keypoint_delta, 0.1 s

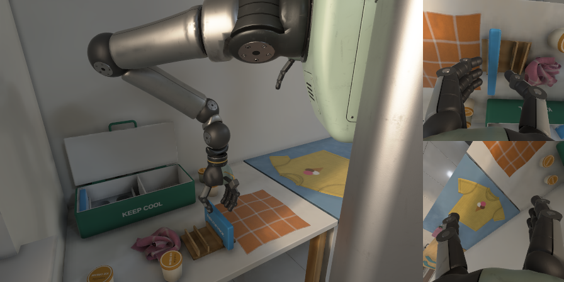R 324 113 918, 0 100 0, -98 0 22, 126, tips 0 -75 145, 23 74 147, 0 74 147, -23 74 147. L 7 447 638, -1 100 -1, -89 -1 -45, 40, tips 0 30 145, 23 -28 147, 0 -28 147, -23 -28 147. Base. Camera 573, -1 34 94, 100 3 0

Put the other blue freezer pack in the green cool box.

R500500500500500500500500500 L496520507504500503495500500t500498500i500502500m500502500r500502500 B500500500
